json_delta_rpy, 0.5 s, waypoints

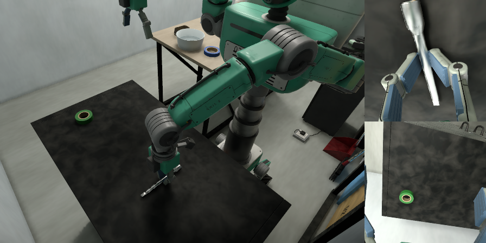R 443 -293 1181, 0 0 -100, 0 100 0, 116. L 640 86 913, 1 0 -100, -1 100 0, 12. Base. Camera 862 370 1510, -50 -50 -70, -73 68 4

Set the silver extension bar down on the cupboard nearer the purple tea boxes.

{"right": {"position": {"x": -0.3, "y": 0.8, "z": 0.4}, "rotation": {"roll": -0.1, "pitch": 0.0, "yaw": 0.0}}, "left": {"position": {"x": -2.8, "y": 3.5, "z": 12.4}, "rotation": {"roll": 0.1, "pitch": 0.4, "yaw": -0.5}, "grip": 0.08}, "base": {"forward": 0.4, "left": 0.0, "turn_left": 0.0}}
